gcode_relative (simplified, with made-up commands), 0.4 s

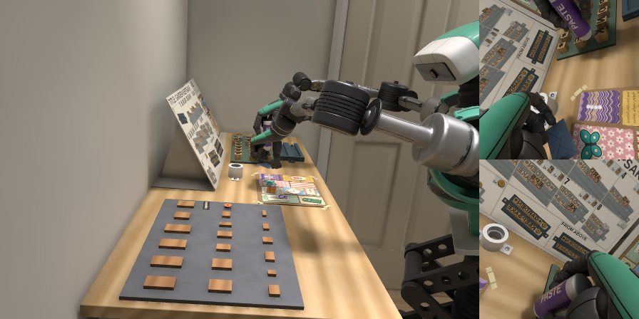R 670 -215 112, -3 2 -100, 97 26 -2, 24, tips 15 26 124, 24 65 125, 6 64 125, -10 43 56, -22 42 51. L 603 -31 61, 0 2 -100, -87 50 0, 28, tips 16 -17 107, 16 -76 108, 6 -43 71, -10 -41 63, -22 -39 58. Base. Camera 220 1129 440, 36 -89 -28, -92 -39 6

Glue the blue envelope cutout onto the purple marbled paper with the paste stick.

T1 G91 G1 X0.0 Y0.0 Z0.0 A0.0 B0.0 C0.0 S9.6
T2 G91 G1 X5.3 Y-34.1 Z-6.1 A0.1 B0.3 C-16.4 S25.0
